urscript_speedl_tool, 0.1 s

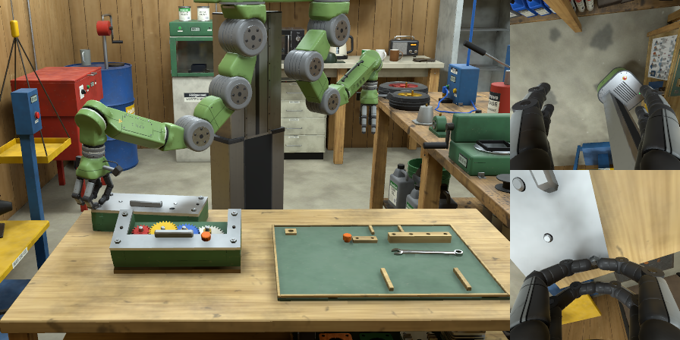R -452 568 1439, -11 99 4, -35 0 -93, 7, tips 18 -12 130, 18 11 130, -18 5 129, -18 -5 129. L 445 519 2163, 0 100 0, -11 0 -99, 126, tips 18 74 147, 18 -74 147, -18 -74 147, -18 74 147. Base. Camera 1498, 0 31 95, 100 0 0

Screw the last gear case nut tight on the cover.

speedl(in_tool([-0.001, -0.011, 0.001, 0.06, 0.00, 0.52]), a=5) # right
rq_move(255) # right
set_thumb([0.004, 0.011, -0.006]) # right
set_index([0.000, -0.011, -0.013]) # right
set_middle([0.000, 0.000, 0.000]) # right
set_ring([0.000, 0.000, 0.000]) # right
speedl(in_tool([0.000, 0.000, 0.000, 0.00, 0.00, 0.00]), a=5) # left
rq_move(0) # left
set_thumb([0.000, 0.000, 0.000]) # left
set_index([0.000, 0.000, 0.000]) # left
set_middle([0.000, 0.000, 0.000]) # left
set_ring([0.000, 0.000, 0.000]) # left
set_base([0.000, 0.000, 0.00])
